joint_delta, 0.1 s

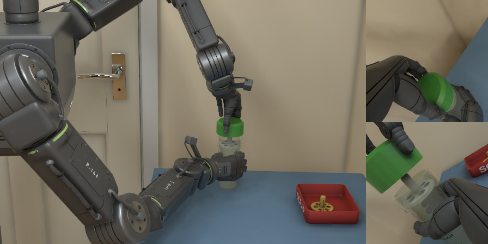R joints 29 -3 -67 74 -49 -22 160, 494 242 897, 17 97 -16, 98 -17 1, 24, tips 13 17 103, 18 56 104, 3 51 105, -10 58 101, -20 67 92. L joints 126 25 -144 114 84 -75 144, 489 217 992, 0 0 -100, -43 -90 0, 60, tips 12 -3 106, 18 -75 105, 3 -75 105, -10 -70 102, -23 -71 91. Torso joints 747. Base. Camera 287 -1091 1466, 6 94 -34, 100 -6 1

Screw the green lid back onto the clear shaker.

R496498504493491506506485t498524495i500484495m500495498r499495498l497499500 L481497495496485507513485t501468497i499520498m501510499r500504500 B500500500
